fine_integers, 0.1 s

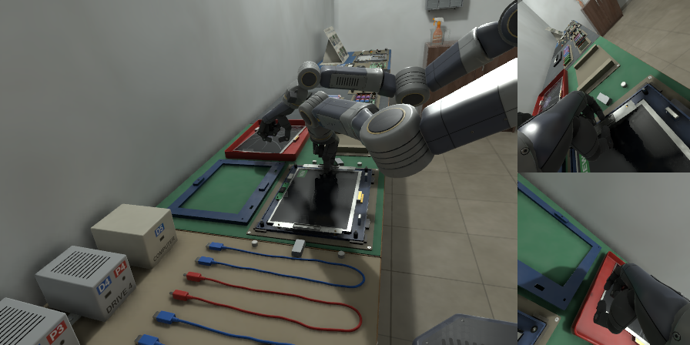R 700 -230 54, 0 0 -100, 100 0 0, 11, tips 17 29 106, 17 65 108, 6 44 74, -10 40 66, -21 39 60. L 516 -152 11, 4 0 -100, 4 100 0, 4, tips 18 -32 107, 18 -59 108, 6 -43 69, -10 -41 61, -22 -40 55. Base. Camera 374 761 444, 34 -84 -42, -94 -33 -10
70037,-23044,5420,-22212,-22179,-8,1093,1739,2865,10608,1742,6548,10765,621,4369,7436,-958,4035,6622,-2126,3915,5977,51618,-15208,1066,641,30975,-33,438,1770,-3176,10730,1823,-5907,10843,618,-4320,6879,-963,-4136,6103,-2157,-3975,5498,0,0,0

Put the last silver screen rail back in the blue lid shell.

70035,-23063,5418,-22218,-22184,5,1101,1740,2937,10536,1739,6569,10750,616,4329,7434,-959,4037,6645,-2109,3914,6011,51596,-15258,880,677,30984,-34,0,1706,-3516,10559,1923,-5352,10556,611,-4320,6955,-969,-4147,6102,-2138,-3976,5478,-6,-14,-1
